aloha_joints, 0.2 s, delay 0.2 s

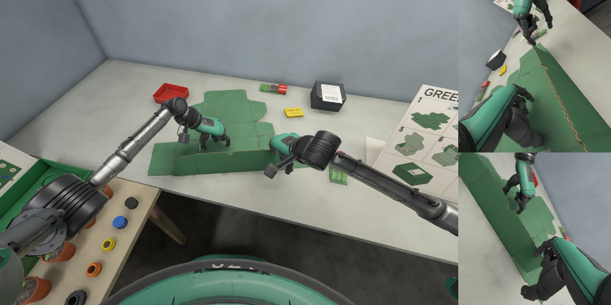R joints 27 51 -50 124 21 -68 33, 426 -150 77, 8 -17 -98, 91 42 0, 44, tips 15 4 124, 15 83 125, 6 44 75, -10 40 67, -21 39 60. L joints 40 19 -39 69 67 -68 -59, 523 62 18, 1 -1 -100, -20 98 -2, 47, tips 12 -5 124, 14 -91 125, 6 -44 73, -10 -40 65, -22 -39 58. Torso joints 304. Base. Head 1 51. Camera 100 1 569, 58 2 -81, 2 -100 0
[0.703, 0.338, -0.686, 1.210, 1.171, -1.183, -1.024, 0.49, 0.012, -0.005, 0.124, 0.014, -0.091, 0.125, 0.006, -0.044, 0.073, -0.010, -0.040, 0.065, -0.022, -0.039, 0.058, 0.463, 0.896, -0.871, 2.158, 0.368, -1.182, 0.570, 0.46, 0.015, 0.004, 0.124, 0.015, 0.083, 0.125, 0.006, 0.044, 0.075, -0.010, 0.040, 0.067, -0.021, 0.039, 0.060, 0.304, 0.000, 0.000, 0.000, 0.024, 0.886]

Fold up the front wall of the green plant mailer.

[0.699, 0.331, -0.696, 1.179, 1.160, -1.177, -1.032, 0.50, 0.015, -0.004, 0.124, 0.015, -0.090, 0.125, 0.006, -0.044, 0.073, -0.010, -0.040, 0.066, -0.021, -0.039, 0.058, 0.454, 0.697, -0.874, 2.127, 0.249, -1.339, 0.783, 0.52, 0.015, 0.004, 0.124, 0.015, 0.095, 0.124, 0.006, 0.044, 0.075, -0.010, 0.040, 0.067, -0.021, 0.039, 0.059, 0.303, 0.000, 0.000, 0.000, 0.024, 0.885]
